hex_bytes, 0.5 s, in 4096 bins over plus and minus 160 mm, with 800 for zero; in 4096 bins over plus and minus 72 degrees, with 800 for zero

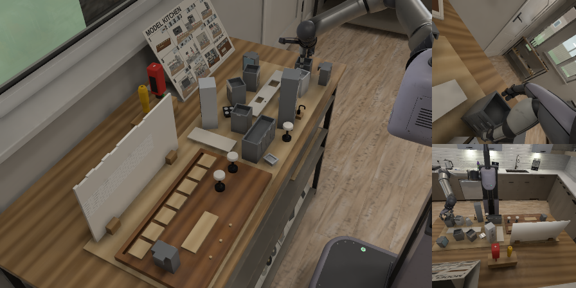R 305 894 1382, 0 100 0, 37 1 93, 69, tips 12 -2 105, 20 80 105, 5 80 106, -8 33 55. Base. Camera 993, -3 69 72, 100 4 0

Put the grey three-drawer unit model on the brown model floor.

7FE7FF84F8027FB8023997FF8288008007CF8018017CF800800800800800800800
